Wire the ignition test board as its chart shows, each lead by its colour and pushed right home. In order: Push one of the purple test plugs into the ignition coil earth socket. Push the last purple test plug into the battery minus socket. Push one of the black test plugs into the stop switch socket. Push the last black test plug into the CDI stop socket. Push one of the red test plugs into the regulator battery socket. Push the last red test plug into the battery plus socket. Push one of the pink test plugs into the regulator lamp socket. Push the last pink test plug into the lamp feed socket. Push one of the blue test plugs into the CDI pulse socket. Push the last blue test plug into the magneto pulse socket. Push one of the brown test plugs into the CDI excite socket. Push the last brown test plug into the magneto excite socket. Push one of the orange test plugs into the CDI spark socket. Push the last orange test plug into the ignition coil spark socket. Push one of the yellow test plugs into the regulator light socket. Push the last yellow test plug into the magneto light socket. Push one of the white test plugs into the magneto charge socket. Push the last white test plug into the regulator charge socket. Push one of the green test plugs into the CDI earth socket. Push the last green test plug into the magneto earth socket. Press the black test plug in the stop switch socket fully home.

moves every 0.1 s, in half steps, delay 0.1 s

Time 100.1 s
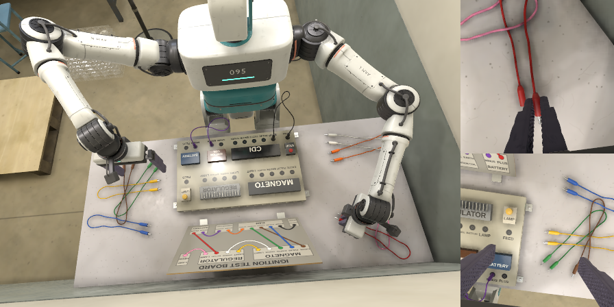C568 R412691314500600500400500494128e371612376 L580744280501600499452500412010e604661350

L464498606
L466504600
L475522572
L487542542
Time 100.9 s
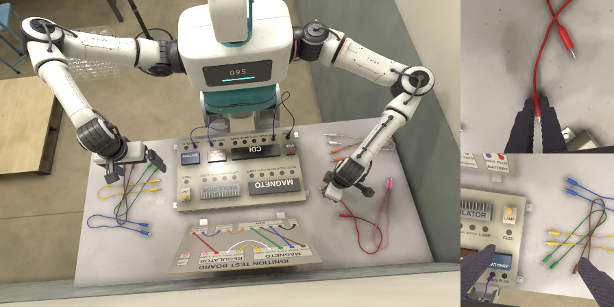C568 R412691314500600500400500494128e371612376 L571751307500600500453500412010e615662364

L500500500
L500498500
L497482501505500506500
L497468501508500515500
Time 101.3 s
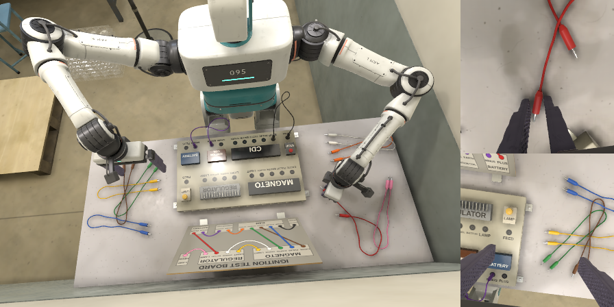C568 R412691314500600500400500494128e371612376 L571752307500600500453500412021e615662364

L497470501516500528500
L499478502523500541500
L500488500527500553500e493516489
L503492499530500558500
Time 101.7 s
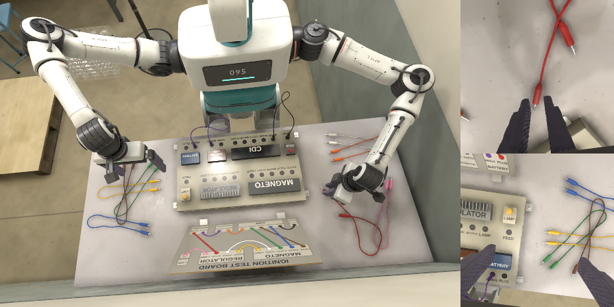C568 R412691314500600500400500494128e371612376 L570746308480597512452501412021e616662365

L501492496529500555500
L501492498525500548500
L501492498518500537500
L503494499511500524500
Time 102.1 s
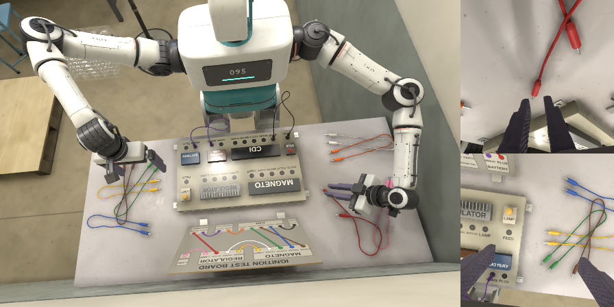C568 R412691314500600500400500494128e371612376 L571744307444577531452501412021e610670358

L503496499507500513500
hold
hold
hold
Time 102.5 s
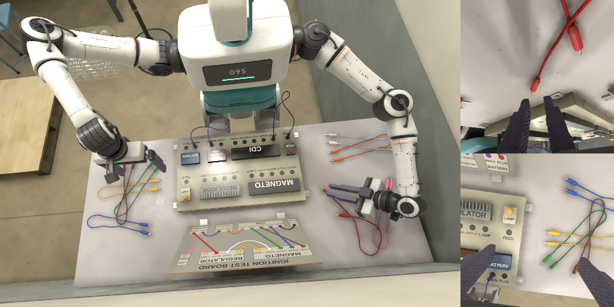C568 R412691314500600500400500494128e371612376 L571743307435568535452500412021e606674354

hold
hold
L503504497501508498500
L504508495499518497500
L502520494499520497500
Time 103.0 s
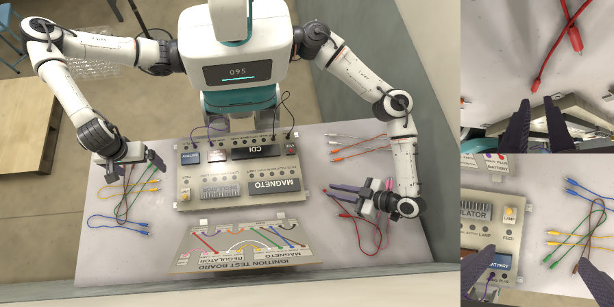C568 R412691314500600500400500494128e371612376 L571743307437568536450500413021e604674353

L504530495501518498500
L503532497
L501526498500504500500
L500514500
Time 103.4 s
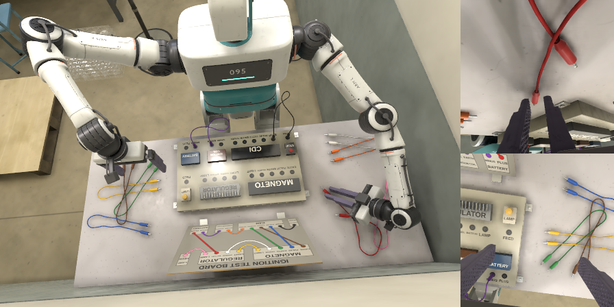C568 R412691314500600500400500494128e371612376 L572749306442569544440500420021e594678345

hold
hold
L502500501500500500479
hold
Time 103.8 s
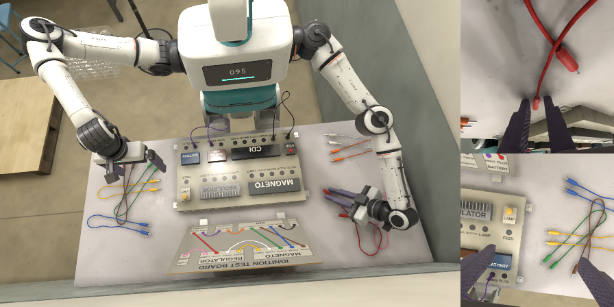C568 R412691314500600500400500494128e371612376 L572750306442569544439500420021e592679344

hold
hold
hold
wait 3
L500482500
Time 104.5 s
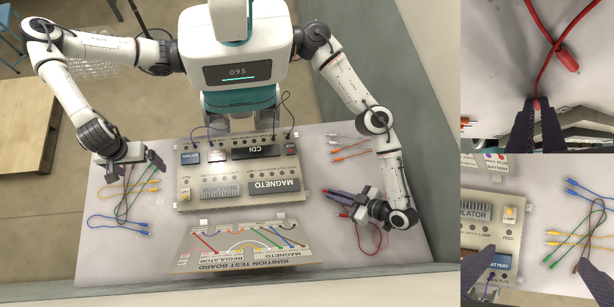C568 R412691314500600500400500494128e371612376 L572750306442569544439500420011e592679344

L501458498498500499500
L507430492494498500500e544452520
L514406488490498499500
L522388482484496499500
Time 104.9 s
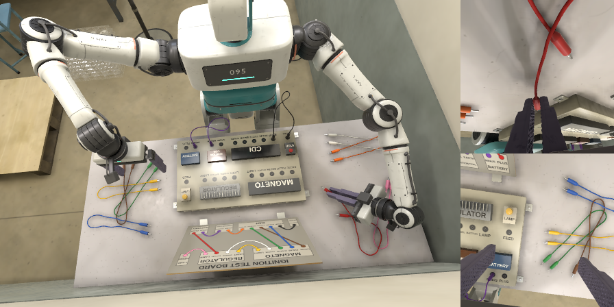C568 R412691314500600500400500494128e371612376 L573742305442570542440499420011e598673347

L526376477480496498500
L529372476473496498500e543434543
L529374474466496495500e541434549
L530374472460494494500
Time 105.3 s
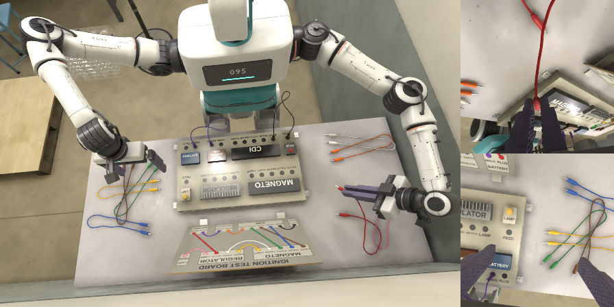C568 R412691314500600500400500494128e371612376 L578716300443577529442487420011e609659355

L531374470454492492500
L531372470453494489500
L531372470454494487500e520458548
L531372468454494486500
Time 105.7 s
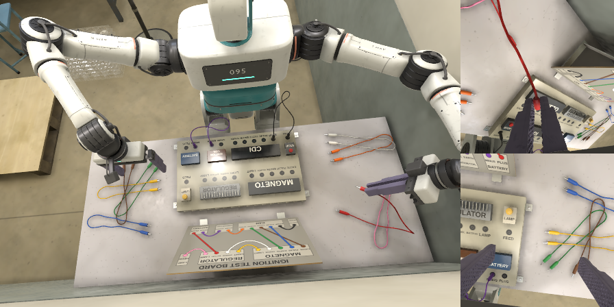C568 R412691314500600500400500494128e371612376 L585688294448585499444465425011e617649368

L533370468453494483500
L533370468454494481500
L534368471455494482500
L535366469456492480500e495462515
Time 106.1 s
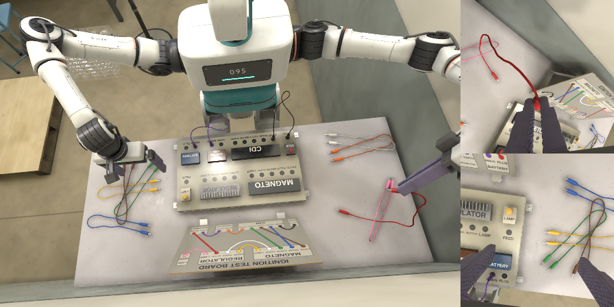C568 R412691314500600500400500494128e371612376 L592660287460585466442447438011e619641374

L535368469457492478500e493460515
L531374474459492477500
L528384477463492478500
L514402483472494483500
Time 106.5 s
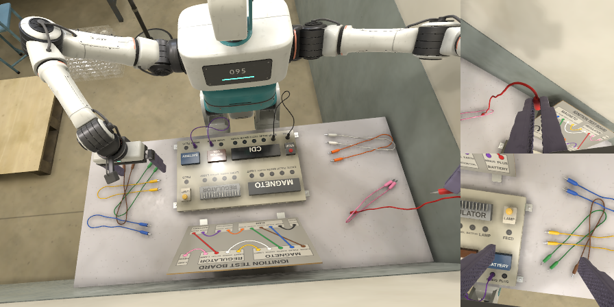C568 R412691314500600500400500494128e371612376 L599631281475575438435440453011e617633376

L498424493483496488500
L480462502490500491500
L470506507494506492500
L465562510496512492500e529540528
